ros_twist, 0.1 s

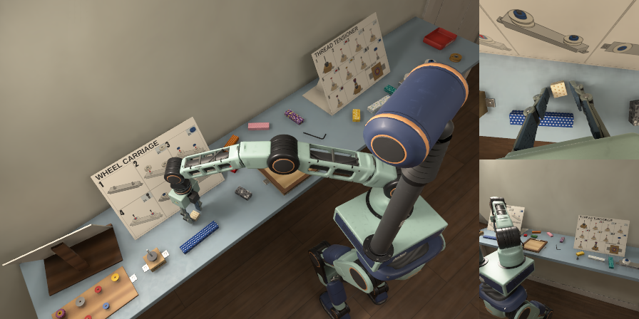R 386 592 33, 0 0 -100, 54 -84 0, 50. Base. Camera -335 613 1217, 58 -19 -79, -44 -89 -10

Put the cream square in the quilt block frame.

twist: {linear: {x: -0.001, y: 0.000, z: -0.011}, angular: {x: 0.00, y: 0.00, z: 0.00}}
gripper: {position: 0.051}
cmd_vel: {linear: {x: 0.000, y: 0.000}, angular: {z: 0.00}}
